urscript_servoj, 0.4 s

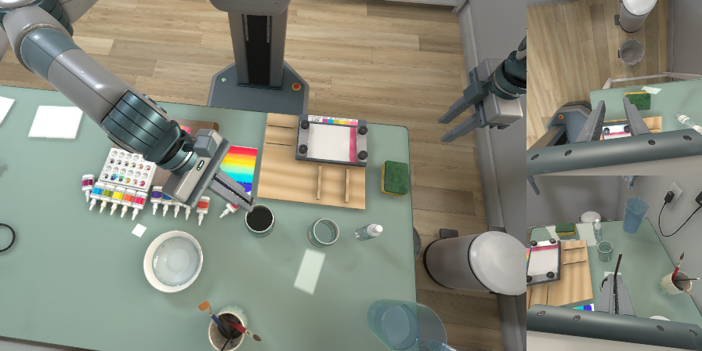R joints 101 16 -92 74 -70 56 -15, 746 93 224, 20 59 -78, 94 -34 -1, 5. L joints 132 77 -122 103 -79 97 -64, 496 545 177, 0 -1 -100, 100 4 0, 40. Torso joints 555. Base. Camera 863 145 770, -31 -5 -95, -12 99 -1
servoj([1.7670, 0.2847, -1.6084, 1.2923, -1.2291, 0.9833, -0.2610]) # right
rq_move(246) # right
servoj([2.3091, 1.3403, -2.1322, 1.7938, -1.3802, 1.6902, -1.1151]) # left
rq_move(175) # left
set_torso([0.555])
set_base([0.000, 0.000, 0.0000])

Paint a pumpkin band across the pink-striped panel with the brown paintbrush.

servoj([1.6553, 0.2268, -1.6549, 1.2678, -1.3178, 0.8636, -0.2508]) # right
rq_move(255) # right
servoj([2.3096, 1.3399, -2.1318, 1.7962, -1.3826, 1.6910, -1.1135]) # left
set_base([0.000, 0.000, 0.0003])
